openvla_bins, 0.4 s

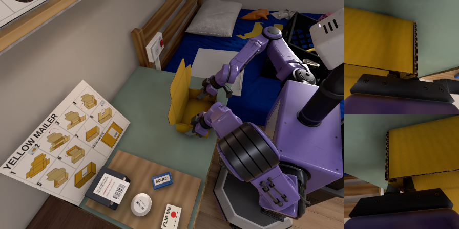R 147 -104 958, -48 35 80, -30 80 -53, 14. L 82 78 843, -45 38 81, -31 78 -54, 14. Base. Camera 751, -10 -59 -80

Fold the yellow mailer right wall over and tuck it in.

129 132 133 127 129 128 29 128 128 128 128 128 128 30 128 128 128
